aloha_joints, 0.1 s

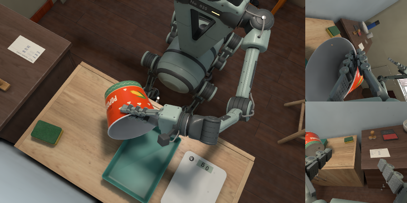R joints 12 75 59 122 94 -98 -139, 410 -431 294, 88 14 -45, -4 -93 -37, 116. L joints 73 16 -23 74 -88 81 38, 676 -17 240, 19 -93 -30, -25 -34 90, 5. Torso joints 199. Camera 877 129 959, -34 -13 -93, -50 87 6
[1.266, 0.276, -0.402, 1.299, -1.530, 1.410, 0.669, 0.05, 0.214, 1.314, 1.026, 2.128, 1.634, -1.713, -2.418, 1.00, 0.199]

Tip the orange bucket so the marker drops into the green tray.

[1.226, 0.281, -0.360, 1.241, -1.486, 1.380, 0.697, 0.00, 0.214, 1.314, 1.026, 2.128, 1.634, -1.713, -2.418, 1.00, 0.200]
